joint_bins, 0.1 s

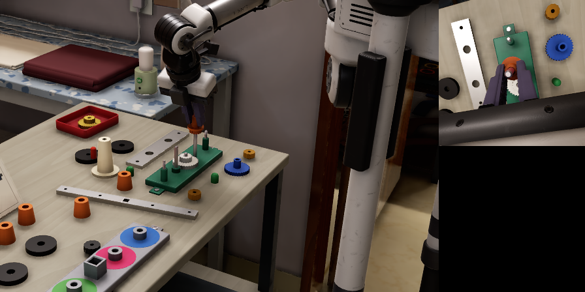R joints 48 109 -97 130 -91 93 154, 619 18 107, 12 -37 -92, -96 -29 -1, 15. Torso joints 622. Base. Camera -397 1015 716, 62 -66 -43, -71 -70 4

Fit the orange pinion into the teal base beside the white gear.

126 124 121 127 122 125 130 0 128 128 128 128
